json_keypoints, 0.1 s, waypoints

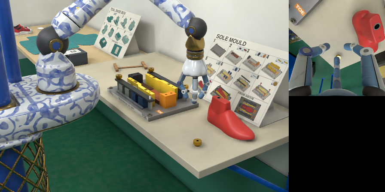R 466 -296 951, 1 0 -100, 44 -90 1, 42, tips 0 -29 147, 25 15 146, -25 14 146. Base. Camera -317 -1254 1487, 47 79 -40, 85 -52 -1
{"arm": {"points": [464.6, -296.2, 1071.2, 452.3, -268.5, 951.1, 479.2, -324.1, 951.4], "thumb": [0.0, -28.8, 146.7], "index": [24.6, 14.9, 146.3], "middle": [-25.3, 14.3, 146.3]}, "base": [0.0, 0.0, 0.000]}

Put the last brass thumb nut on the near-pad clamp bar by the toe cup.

{"arm": {"points": [443.9, -324.3, 1071.3, 426.1, -300.1, 951.1, 463.2, -349.8, 951.6], "thumb": [0.0, -29.5, 145.9], "index": [24.7, 15.0, 146.2], "middle": [-25.5, 14.4, 146.3]}, "base": [0.0, -0.4, 0.000]}
